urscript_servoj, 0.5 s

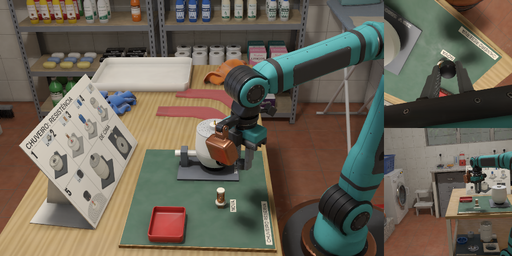R joints -24 -17 114 -1 83 -20, 445 169 155, 0 -1 -100, -70 71 -1, 27. Camera 564 1036 805, 1 -85 -53, -100 1 -3
servoj([-0.4191, -0.2985, 1.9909, -0.0094, 1.4497, -0.3560])
rq_move(193)

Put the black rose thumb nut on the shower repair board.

servoj([-0.4918, -0.2649, 2.1761, -0.0029, 1.2251, 0.5455])
rq_move(255)
